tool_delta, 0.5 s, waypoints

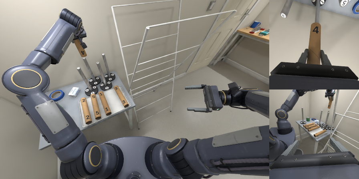R 279 399 264, -92 33 22, 17 -17 97, 110. L -386 273 641, -45 63 63, -81 1 -59, 41. Camera 1419, 0 78 62, 100 0 0

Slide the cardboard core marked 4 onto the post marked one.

R500500500 L488503535500499500496
